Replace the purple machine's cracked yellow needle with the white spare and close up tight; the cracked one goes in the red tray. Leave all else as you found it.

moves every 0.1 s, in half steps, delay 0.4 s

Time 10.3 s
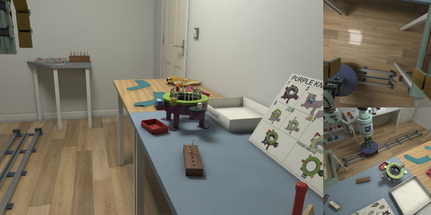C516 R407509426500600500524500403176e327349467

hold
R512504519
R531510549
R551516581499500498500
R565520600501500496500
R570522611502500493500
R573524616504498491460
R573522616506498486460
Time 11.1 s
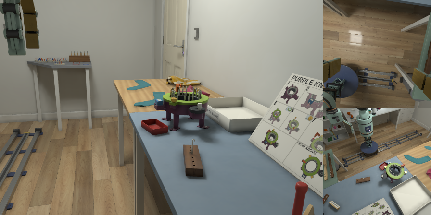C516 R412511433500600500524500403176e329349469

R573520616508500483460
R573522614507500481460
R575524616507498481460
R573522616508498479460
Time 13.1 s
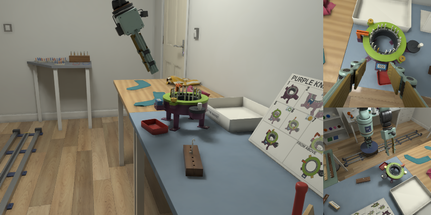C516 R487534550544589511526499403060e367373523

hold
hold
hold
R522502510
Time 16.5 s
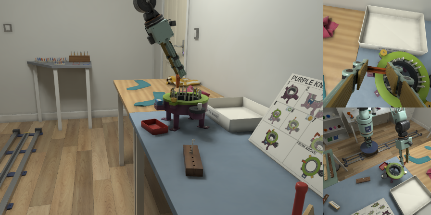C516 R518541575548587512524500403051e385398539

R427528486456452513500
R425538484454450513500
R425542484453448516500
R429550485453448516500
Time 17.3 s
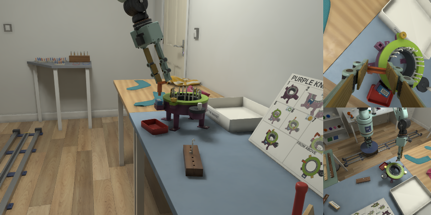C516 R494552571534594492574468441051e381395547

R453556495452448514500
R460556497451448512500
R464556498453448511500
R470558498453446511500
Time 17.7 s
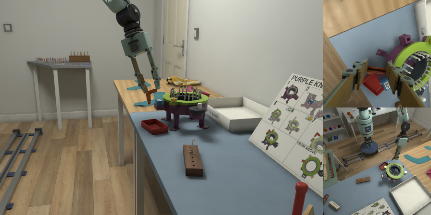C516 R484561569532592477591463480051e380398554

R475558501453446511500
R484558503453448511500
R488556503455450511500
R497560503467462508500
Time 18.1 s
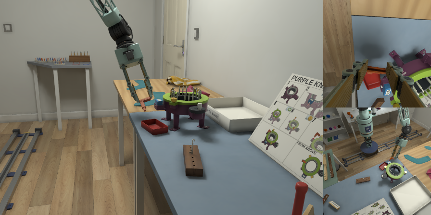C516 R475574568537584460591475533051e381409569

R499556502480476504500
R501536502
R501514502498496501515
hold
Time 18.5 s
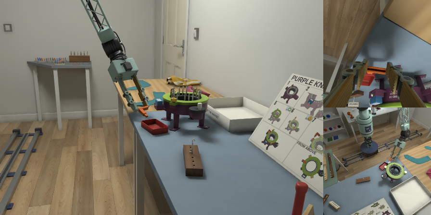C516 R472586568546573451575497566051e382421580

R500502500
hold
hold
hold
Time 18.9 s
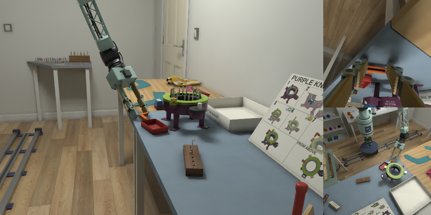C516 R472591569548572450572500570065e384426582

R500470500
R503438497504504499500
R513410486520518498500
R523408470537532500467
R533414455548540501500
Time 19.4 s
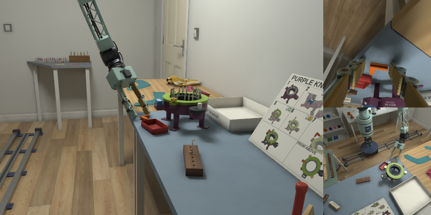C516 R472591569548572450572500570066e384426582

R538426451554544499500
R544440450554544499500
R547446447554544499500
R545452447551542498500
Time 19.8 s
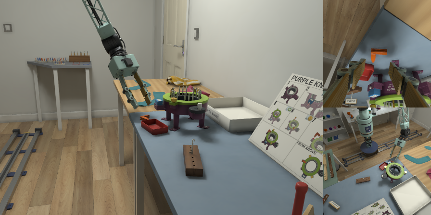C516 R475575566544577454579490560066e380411573

R544460450551540498500
R539466455547536497500
R538472458543532498500
R534476461539530497500
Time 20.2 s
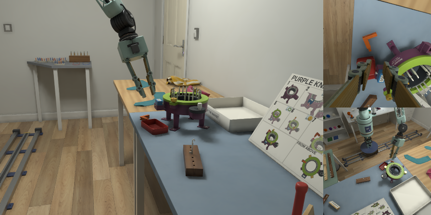C516 R484560555533591476593471521033e381395546

R533478461539530497500
R531482464537530498500
R531486464537528498500
R530486466534528496500
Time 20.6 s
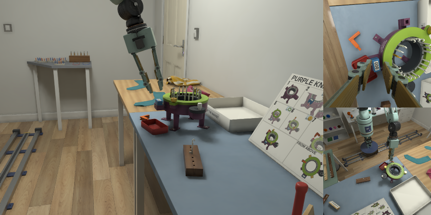C516 R491554547531595494594468491033e382392532

R529490464534528496500
R528492467534528496500
R528496469537526498500
R527498471534526496500
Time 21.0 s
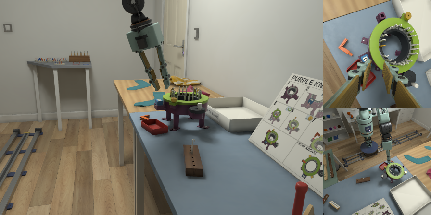C516 R498550538534593513588474460033e384390516

R527502471534526496500
R522512475532526497500
R520528477530524497500
R514536485522516498500
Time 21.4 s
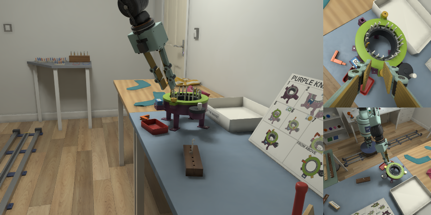C516 R504548532539588527577485438033e386392505

R508524491512508497500
R500506500
R499502502
hold
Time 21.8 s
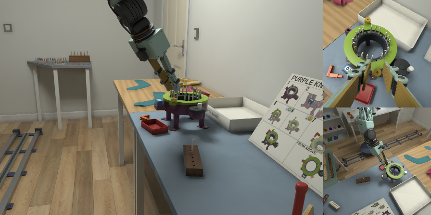C516 R508552527546580537564499423033e390398498

hold
hold
R501512502
R499522502
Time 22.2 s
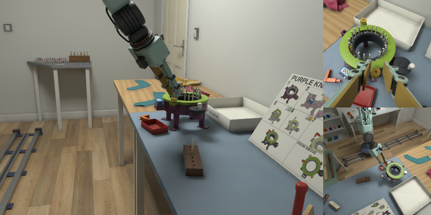C516 R509554526548579539563500422033e390399497

R501528502
R500520500
R500512500
R500508500
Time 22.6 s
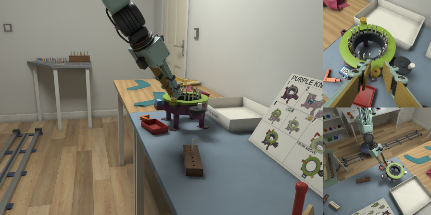C516 R509555526548579539563500422033e391399497

hold
hold
R500500500498500501480
hold
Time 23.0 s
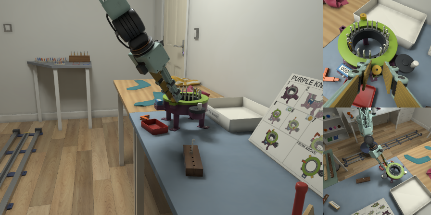C516 R509559526548579539563500422033e393402497

hold
hold
hold
hold
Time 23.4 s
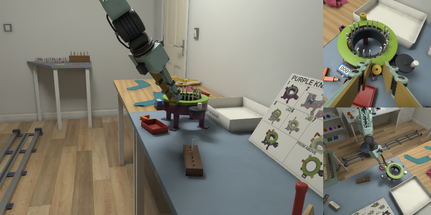C516 R509559526548579538563500422025e393402497

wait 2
R500500500500486500500
R500500500500472500500
R502500499502466499500
R500500500503468495500
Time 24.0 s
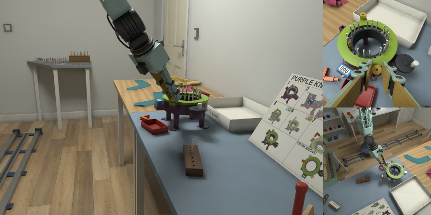C516 R509559526548579538563500422024e393402497

R500500500501470496500
R500500500499472496510
R500500500501486496504
hold
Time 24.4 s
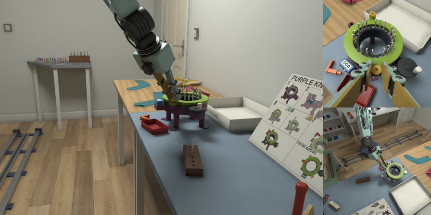C516 R509559526537579549578501438025e396408492

R501500502499502496500
R501500504
R503500518
R507500531
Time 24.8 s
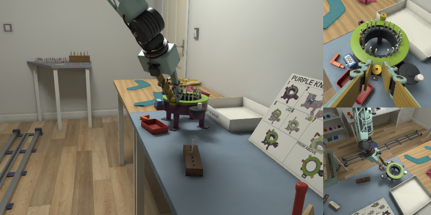C516 R509559526530579553586501449032e398412490

R517500522
R517500495
R494500452
R464500425
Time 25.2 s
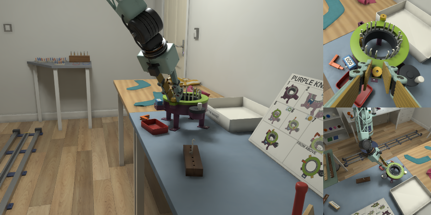C516 R510559529532579552586500448030e398411492

R458500441
R471500487
R506500548
R536498575
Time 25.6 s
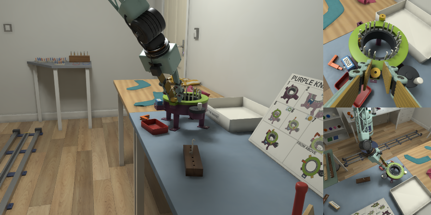C516 R508559523531579553586500449030e397411488

R544502558
R529502512
R495500454
R464500425
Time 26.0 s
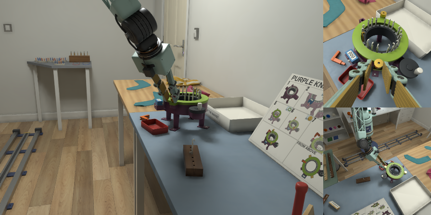C516 R507559524533578553585499448030e396409487

R458498441
R471500487
R505502546
R536500575
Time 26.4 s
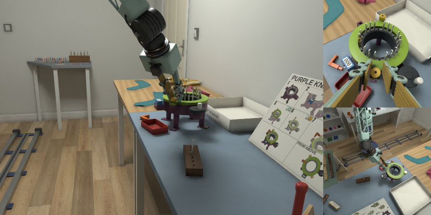C516 R510560526531579552586500449030e398412491

R544502558
R529502512
R495500454
R464500425
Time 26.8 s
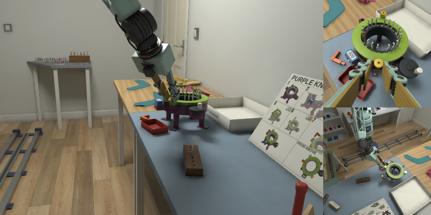C516 R507559524533578553585499448030e396409487

R458498441
R471498487
R505500546
R536500575
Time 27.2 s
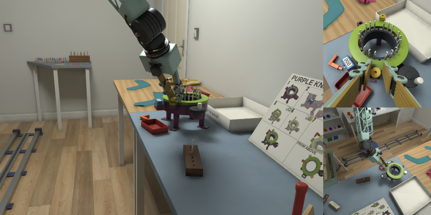C516 R508560523531579553586500449030e397411488

R544502558
R529502512
R494500452
R464502425
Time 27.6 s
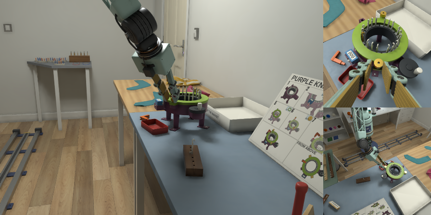C516 R509559526533579552585499448030e397410490

R456498442
R470498484
R501500527
R529498542
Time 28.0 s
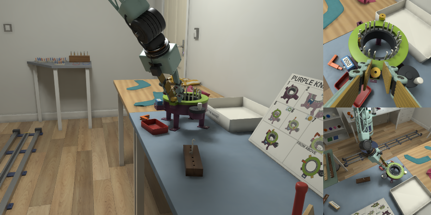C516 R508560523531579552586500449030e397411488

R528502533
R513502515
R502498499
hold
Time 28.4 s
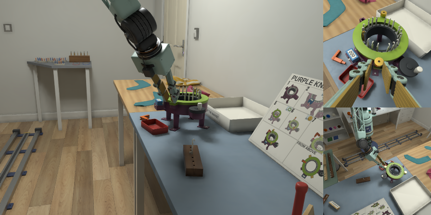C516 R506559523533578553585500448029e396409487

hold
hold
R503500518
R508500533
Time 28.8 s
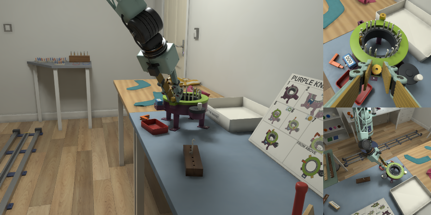C516 R509559526532579552586500448029e398411490

R517502524
R517502495
R492500452
R464498425
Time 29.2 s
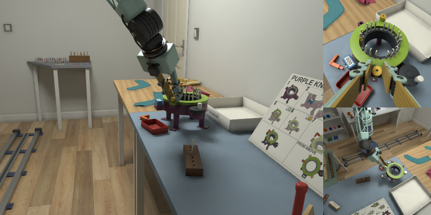C516 R510559528532579553586500448029e398411490

R458496441
R471500487
R505502546
R536500575
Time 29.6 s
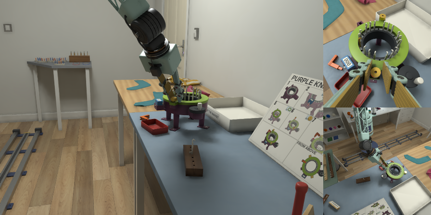C516 R508560523531579553586500449030e397411488

R544502558
R529502512
R495500454
R464500425
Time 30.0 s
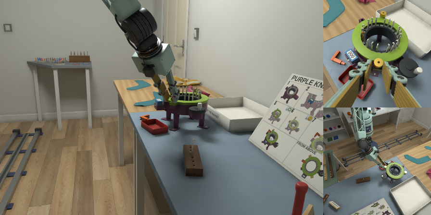C516 R507559524533578553585499448030e396409487

R457498439
R471498487
R506500548
R536500575
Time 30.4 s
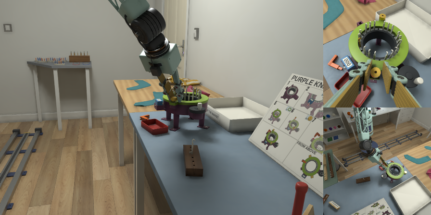C516 R508560523531579552586500449030e397411488

R543504556
R529500514
R503494482
R483498476
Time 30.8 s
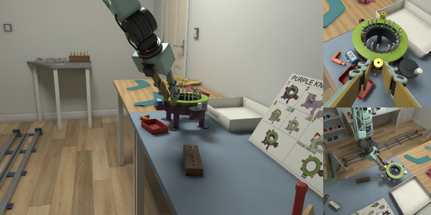C516 R509559527533579552585500448030e397410490

R479494479501500498484
hold
hold
hold
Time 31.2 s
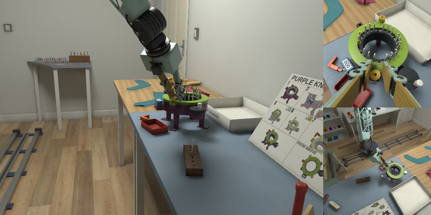C516 R511559528531579552586500449029e398412492

hold
hold
hold
hold
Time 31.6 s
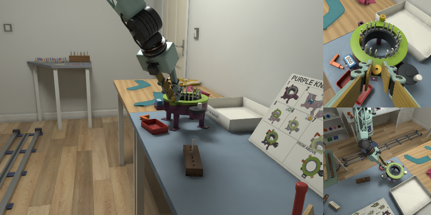C516 R509558526532579553586500449024e397410490

hold
R501496502
R501492502
R501488502
R500488500
R500488500
R500488500
